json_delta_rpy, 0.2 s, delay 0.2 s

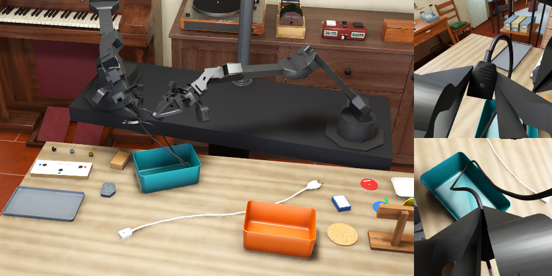R 434 -204 218, 27 55 -79, 94 0 33, 3. L 465 -137 263, 75 -57 -34, -66 -62 -42, 24. Camera 1724 316 1137, -79 -19 -58, -25 97 2

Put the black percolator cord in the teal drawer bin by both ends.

{"right": {"position": {"x": -1.0, "y": 10.6, "z": -26.0}, "rotation": {"roll": -1.8, "pitch": 3.7, "yaw": 0.2}, "grip": 0.00}, "left": {"position": {"x": -3.4, "y": 1.7, "z": -29.1}, "rotation": {"roll": -0.4, "pitch": -1.5, "yaw": -0.4}, "grip": 0.21}}
